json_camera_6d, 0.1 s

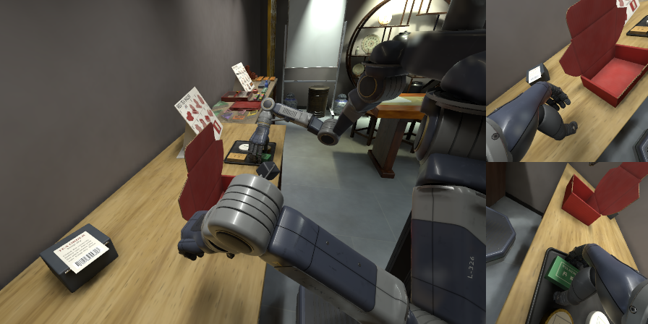R 89 -25 1044, 4 87 50, -46 46 -76, 70, tips 15 5 124, 21 90 126, 4 89 125, -13 90 121, -27 91 109. L -48 170 442, 17 73 66, 84 24 -48, 38, tips 15 -20 124, 21 -73 125, 4 -74 126, -13 -74 122, -27 -76 109. Base. Camera 1317, -4 -87 -49
{"right": {"position": [0.089, -0.025, 1.044], "rotation": [0.887, 0.199, -0.417, -0.460, 0.456, -0.762], "gripper": 0.070, "thumb": [0.015, 0.005, 0.124], "index": [0.021, 0.090, 0.126], "middle": [0.004, 0.089, 0.125], "ring": [-0.013, 0.090, 0.121], "little": [-0.027, 0.091, 0.109]}, "left": {"position": [-0.048, 0.170, 0.442], "rotation": [0.509, -0.643, 0.573, 0.844, 0.239, -0.481], "gripper": 0.038, "thumb": [0.015, -0.020, 0.124], "index": [0.021, -0.073, 0.125], "middle": [0.004, -0.074, 0.126], "ring": [-0.013, -0.074, 0.122], "little": [-0.027, -0.076, 0.109]}, "base": [0.000, 0.000, 0.000]}

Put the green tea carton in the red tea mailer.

{"right": {"position": [0.089, -0.025, 1.044], "rotation": [0.887, 0.199, -0.418, -0.461, 0.457, -0.761], "gripper": 0.059, "thumb": [0.015, 0.013, 0.124], "index": [0.021, 0.084, 0.126], "middle": [0.004, 0.081, 0.125], "ring": [-0.013, 0.082, 0.121], "little": [-0.027, 0.083, 0.109]}, "left": {"position": [-0.048, 0.171, 0.442], "rotation": [0.509, -0.643, 0.573, 0.844, 0.239, -0.481], "gripper": 0.038, "thumb": [0.015, -0.020, 0.124], "index": [0.021, -0.074, 0.125], "middle": [0.004, -0.074, 0.125], "ring": [-0.013, -0.073, 0.122], "little": [-0.027, -0.076, 0.109]}, "base": [0.000, 0.000, 0.000]}
